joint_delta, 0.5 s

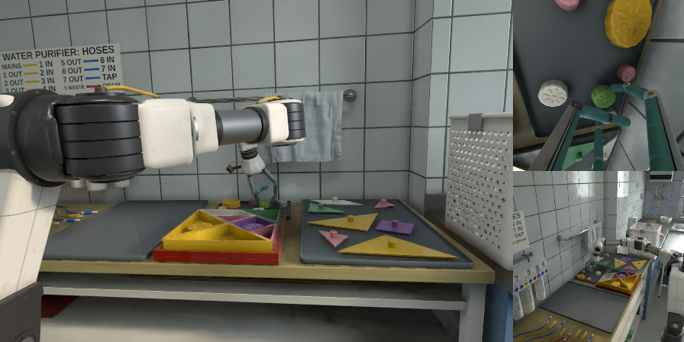R joints 97 41 -95 60 -102 72 -134, 785 -337 26, 35 -16 -93, 84 -38 38, 63, tips 0 53 155, 28 15 200, -25 14 200. Torso joints 303. Base. Camera -361 -464 324, 98 13 -15, 12 -99 -4

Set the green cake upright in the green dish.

R558558503614498583586486t500500500i493498499m507500499 B500500500
